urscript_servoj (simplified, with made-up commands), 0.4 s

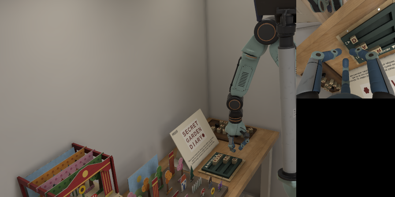R joints -31 22 135 -20 18 -6, 279 170 73, 2 -3 -100, 56 83 -2, 24, tips 0 -20 145, 17 10 145, -17 10 145. Torso joints 287. Base. Camera -822 1017 943, 86 -33 -39, -40 -91 -10
servoj([-0.5431, 0.3868, 2.3579, -0.3434, 0.3078, -0.1059])
rq_move(213)
set_thumb([0.000, -0.020, 0.145])
set_index([0.017, 0.010, 0.145])
set_middle([-0.017, 0.010, 0.145])
set_torso([0.287])
set_base([0.000, 0.000, 0.0000])

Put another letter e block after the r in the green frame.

servoj([-0.2689, 0.4102, 2.2476, -0.1584, 0.3610, -0.2591])
rq_move(205)
set_thumb([0.000, -0.022, 0.147])
set_index([0.019, 0.011, 0.146])
set_middle([-0.019, 0.011, 0.146])
